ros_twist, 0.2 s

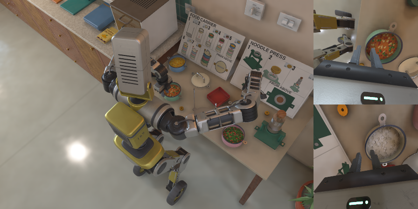R 535 -325 77, 0 1 -100, -100 9 0, 28. L 291 100 77, 0 1 -100, 100 -4 0, 28. Base. Camera -308 -586 1341, 33 44 -83, 65 -75 -14

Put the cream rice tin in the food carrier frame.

right_twist: {linear: {x: 0.002, y: 0.001, z: -0.002}, angular: {x: -0.02, y: -0.02, z: -0.02}}
right_gripper: {position: 0.028}
left_twist: {linear: {x: 0.000, y: 0.000, z: 0.000}, angular: {x: 0.00, y: 0.00, z: 0.00}}
left_gripper: {position: 0.028}
cmd_vel: {linear: {x: 0.000, y: 0.000}, angular: {z: 0.00}}
